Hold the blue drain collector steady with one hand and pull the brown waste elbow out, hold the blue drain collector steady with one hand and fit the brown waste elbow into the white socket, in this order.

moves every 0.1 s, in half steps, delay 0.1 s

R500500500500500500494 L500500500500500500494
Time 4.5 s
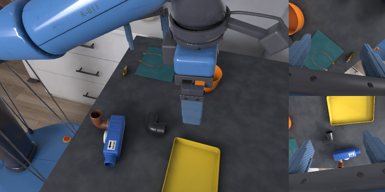C547 R523566311518598510476515404094e441540318 L505586383517598489403514479094e427559420

R491510506497502498500 L498500499
R476528515494506495489 L498500499500502500487
R457550528490510490500 L496502495497502500500
R440566537485510486494 L494504491497502500481
R427572540485510484500 L493506490497504500500
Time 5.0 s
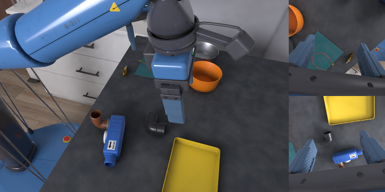C547 R517574316524597503472510405077e433548322 L505587382517598487403514479075e427559420

R423568539483510482494 L492508484494508501494
R421564538483506480500 L489512474492510501500
R420558537484502478495 L487514468489510502493
R416552535485500476500 L483518462486512502500
R416548535488496476494 L479522454483514502494
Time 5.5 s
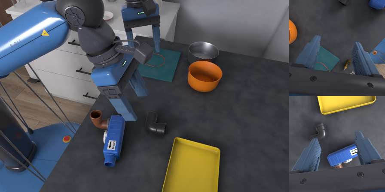C547 R495592326542590487467501406066e400566331 L502590376514597479402511487061e426560420

R415546533489492474500 L475526446480516503500
R415544533489490474494 L471530438476518502494
R416544532492486474500 L464534428472518504500
R419546531495482476500 L460536420468518506500
R423546529497482478500 L460536417465516506500
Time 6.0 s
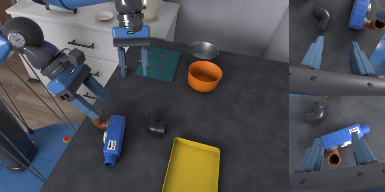C547 R474603335561577483475499403054e361569327 L495598361507591460400507499049e421562420

R432542527497482480500 L459536419465512506500
R446536522499484484500 L461532426468506509500
R461528518501486488500 L468526436472504507500
R473520512502490494500 L476520452479502504500
R485512506 L484514471486500505500
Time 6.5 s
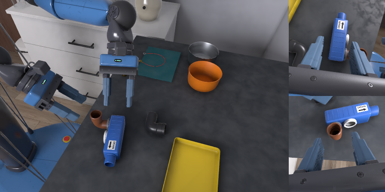C547 R457614342576565493491500400054e340562316 L483607338495574433400501508049e418563420

R495506504500498500500 L492506484490500503500
hold
L498500499
hold
hold
hold
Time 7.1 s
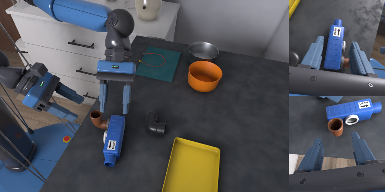C547 R455615343576565494492500400054e339561315 L482609335494570429400500508049e417563419

R504516501 L498512496
R510532500 L498526493
R518540499 L499538492
R528542499 L499544492
R531540498 L499544494
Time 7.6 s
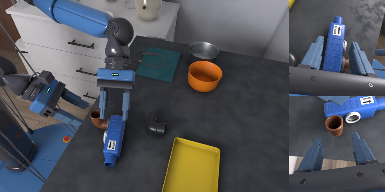C547 R459622343576564494492500400054e342562317 L481615334494570429400500508049e418562418

R531536498 L500542497
R528528499 L500536500
R524522498 L499530502
R516514499 L499520502
R510508500 L500512500
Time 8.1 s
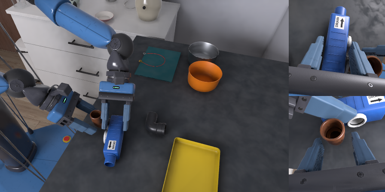C547 R467631342576565494492500400054e350566322 L481626333494570429400500508049e420561417

hold
hold
R498500499500500500460 L500500500500500500460
R500500500500500500460 L499500502500500500460
R500500500500500500460 L500498500500500500460
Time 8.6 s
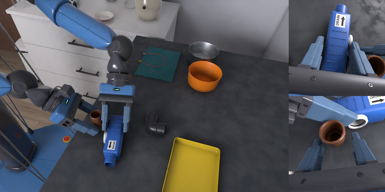C547 R467631342576565494492500400054e351566323 L481627333494570429400500508048e421561416

L500500500500500500460
R500500500500500500460 L500500500500500500490
L500500500500500500490
L500500500500500500490
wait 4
R497500500 L500500500501500498500
R493500500 L503500500
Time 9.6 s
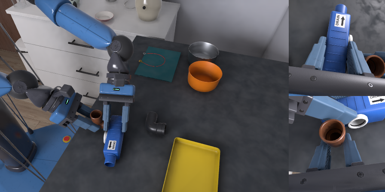C547 R468631342576565494492500400027e351566323 L481627333494570429400500508041e421561416

R490500500504500501500 L506500499
R489500502509500502500 L507500500501500496500
R484500501512500501500 L508500499
R480500503512500501500
R473500502510500500500 L508500499
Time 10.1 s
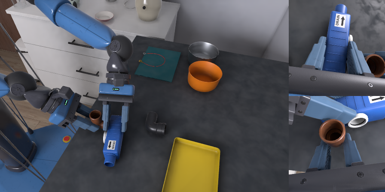C547 R467631342576565497492505400027e350566324 L481627333494570429400500508041e420561417

R466500502507500500500 L506500499500502497500
R466500502503500500500 L504500498501500498500
R474500501 L500500500
R484500491 L497500500
R491498478
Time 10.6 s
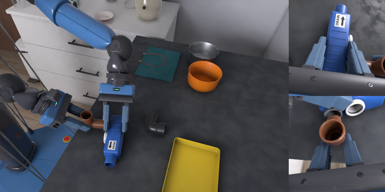C547 R460632343577564500492510401027e344564321 L481627333495571429400500508041e420561416

R495500464
R499500454
R504498461 L500500500
R508498473
R506500485
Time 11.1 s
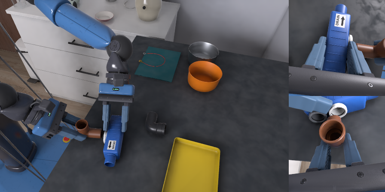C547 R459632334577564501492510401027e340563328 L481627333495571429400500508041e420561417

hold
hold
hold
R507498500501500498500
R514498501500500497500
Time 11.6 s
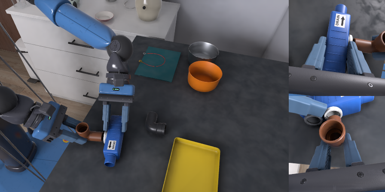C547 R460632332577564500492510401027e341563330 L481627333495571429400500508041e420561417

R518500499500500497500 L497500500500502503500
R517500498
R517498498498500499500 L497500500
R517498498496500499500 L492500501500502503500
R518498499494500498500 L487500500501504506500
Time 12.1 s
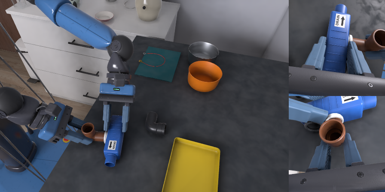C547 R464632331578563500492509401027e344564330 L481627333494571429400500508041e420561416

R520498500492500497500 L487500500501506506500
R521498498491500498500 L486500502
R521498498490500500500
R521498498490500500500 L482502501
R521498498491500498500 L480502503500506510500
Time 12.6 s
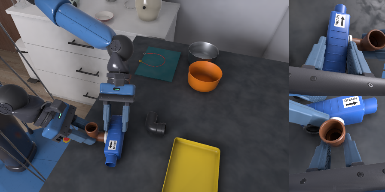C547 R466632331578563495492502400027e346565329 L481626333495571429400501508041e420561416

hold
L482502501
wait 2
R510498500 L486502502501504506500
R503498500502500501500 L492502501500502503500
R497498500 L497502500500500500500
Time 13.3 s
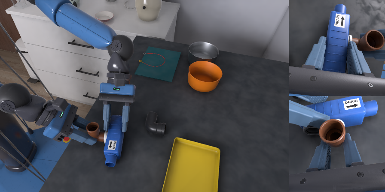C547 R467632331578563494493499400027e347565328 L481626333494571429400500508041e421561416

R494498501502502501500 L503500500500498497500
R494498501 L506500499
hold
hold
R497500500 L503500500
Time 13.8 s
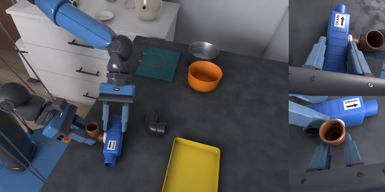C547 R467632331577564494492500400027e347565328 L481626333494570429400499508041e421561416

R499500502500500500518 L502500501501500498510
R499500502500500500500 L500500500501500498507
hold
hold
L500500500
hold
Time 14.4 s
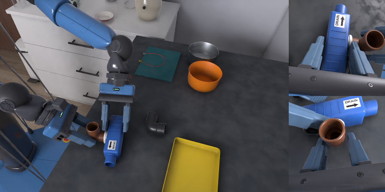C547 R467632331577563494492500400046e347565328 L481627333494571430400500508048e420561416

R498498499 L500498500
R493494500 L500488500
R487488500 L499476502
R476476502 L499458504
R468462503499500504500 L500442513503500500500
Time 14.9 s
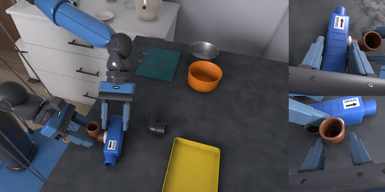C547 R465630331577564494492500400045e345565328 L481624333494571430400500508048e420562417

R460444503502500511500 L501432528507500500500
R458432503502500517522 L503428540510500500519
R459432504501500518500 L502434544513500500500
R466438502501500516500 L503444540512500501500
R477454500500500513500 L504460531507500500500
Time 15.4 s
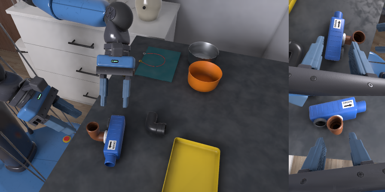C547 R454615332569572495492500400045e335560326 L481606341495576435400500508048e416564421

R484470501500500510500 L502474521506500499500
R494486501501500506500 L500488510
R499496502 L500496503502502501500
R500500500
hold
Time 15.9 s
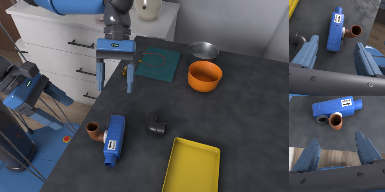C547 R451608332564577495492500400067e334560325 L482600346495579439400500508067e416564422

hold
hold
hold
hold
hold
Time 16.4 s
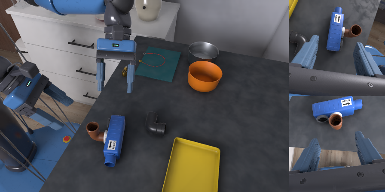C547 R451608332564577495492500400067e334560326 L482600346495579439400500508067e416564422

hold
hold
hold
hold
hold
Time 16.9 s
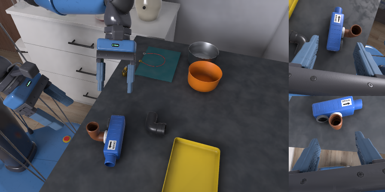C547 R451608332564577495492500400067e334560326 L482600346495579439400500508067e416564422

done
